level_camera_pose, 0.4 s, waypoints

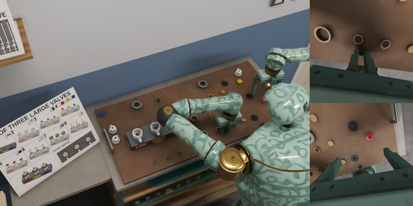R 537 1204 1071, 0 100 0, 97 0 23, 110. L 338 1306 897, 0 100 0, 94 0 34, 15. Base. Camera 1348, 0 78 63, 100 -1 0
R634801518500600500597500523110 L585826474500600500594500534015 B500500500

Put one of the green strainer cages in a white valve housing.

L584825474500600501594500534013
